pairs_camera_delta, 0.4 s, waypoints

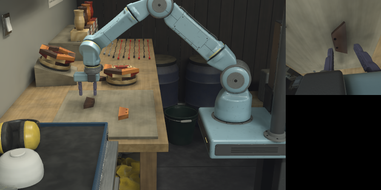R -208 -11 1602, 1 94 34, -100 0 0, 48. Camera 603, 0 -94 -34

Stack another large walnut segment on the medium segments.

position x=+0 y=+33 z=+11 rotation rx=+0.0 ry=-0.3 rz=-0.2
